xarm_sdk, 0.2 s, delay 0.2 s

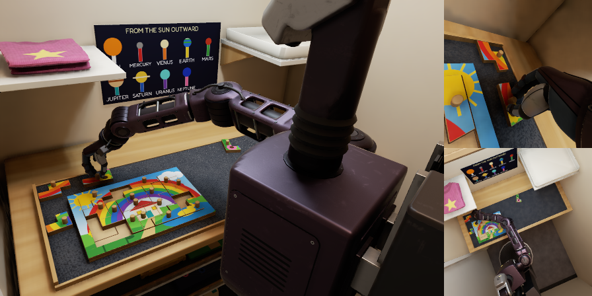R 664 -25 41, 0 0 -100, 94 35 0, 19, tips 12 24 105, 20 55 105, 5 55 105, -8 34 56, -18 33 50. Base. Camera -74 316 572, 56 -67 -49, -74 -67 7
arm.set_servo_cartesian([663.5, -25.4, 41.4, 179.9, -0.1, 110.7])
arm.set_gripper_position(202)
arm.move_thumb(12.3, 23.5, 104.5)
arm.move_index(20.1, 55.1, 105.2)
arm.move_middle(4.9, 55.4, 105.1)
arm.move_ring(-8.3, 33.9, 55.6)
arm.move_little(-17.6, 33.2, 49.8)
base.move(0.0, 0.0, 0.0)

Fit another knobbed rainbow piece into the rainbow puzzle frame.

arm.set_servo_cartesian([664.2, -25.9, 30.7, 179.9, 0.0, 110.7])
arm.set_gripper_position(82)
arm.move_thumb(12.4, 29.1, 104.4)
arm.move_index(20.1, 49.6, 105.2)
arm.move_middle(4.9, 49.9, 105.1)
arm.move_ring(-8.3, 34.0, 55.8)
arm.move_little(-17.6, 32.2, 49.8)
